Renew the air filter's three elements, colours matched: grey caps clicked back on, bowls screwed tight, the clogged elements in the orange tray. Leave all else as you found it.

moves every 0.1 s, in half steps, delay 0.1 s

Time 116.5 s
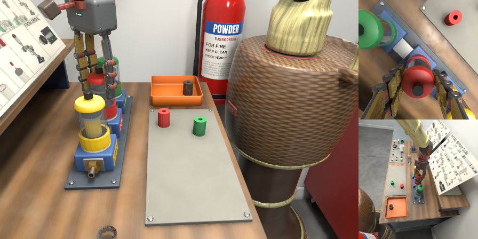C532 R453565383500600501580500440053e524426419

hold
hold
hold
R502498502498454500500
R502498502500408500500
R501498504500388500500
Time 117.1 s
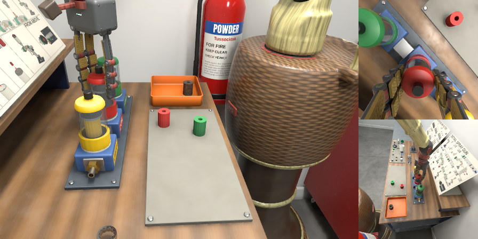C532 R453565383500600500586500449052e524426419

R501498504500388500500
R501498504500386500500
R499498504500386500500
R499498504500386500500
R499498504500386500500
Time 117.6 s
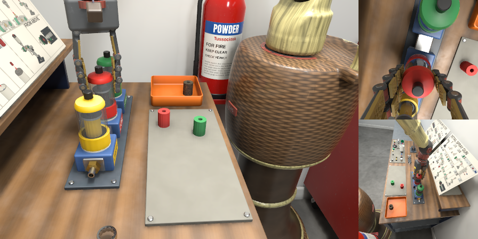C532 R454565383500600500588500547052e524426419

R497498504500386500500
R497498504500386502500
R498498502500386502500
R496498501500386502500
R496498501500386502500
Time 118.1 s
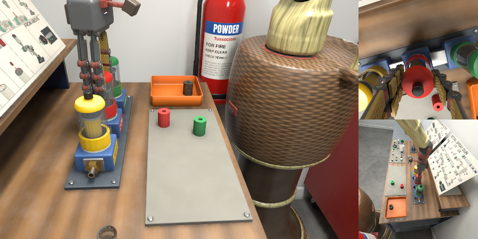C532 R454564383501600500505500600052e524426419

R496498499500386502500
R496498499500386502500
R496498499500388502500
R496498497500388502500
R496498497500386502500
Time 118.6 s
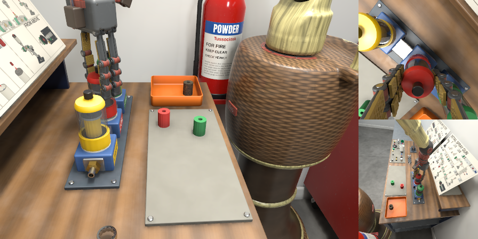C532 R453564384501600500417501556052e524426419

R498498498500386502500
R498498498500386502500
R498498498500386502500
R501498496500386502500
R501498496498386502500
